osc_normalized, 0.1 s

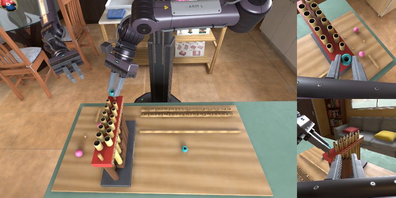R 528 -115 288, 50 85 -17, 86 -50 0, 20. L 524 31 260, 56 -19 -80, -33 -94 0, 23. Base. Camera 831 310 662, -59 -28 -76, -37 93 -5

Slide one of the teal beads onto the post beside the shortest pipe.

[0.000, 0.000, 0.000, 0.000, 0.000, 0.000, 0.63, 0.000, 0.000, -0.037, 0.000, 0.000, 0.000, 0.69, 0.000, 0.000, 0.000]
